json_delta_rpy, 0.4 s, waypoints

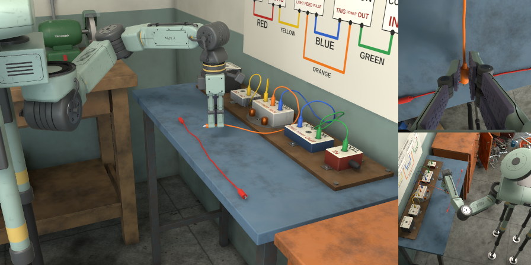R 664 6 62, 4 0 -100, -31 -95 -1, 12. Base. Camera 235 -1085 542, 30 86 -41, 94 -33 -1

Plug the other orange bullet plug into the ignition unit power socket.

{"arm": {"position": {"x": 23.0, "y": -27.5, "z": 57.3}, "rotation": {"roll": -9.5, "pitch": -24.2, "yaw": 8.0}, "grip": 0.00}, "base": {"forward": -0.1, "left": 0.0, "turn_left": 0.0}}
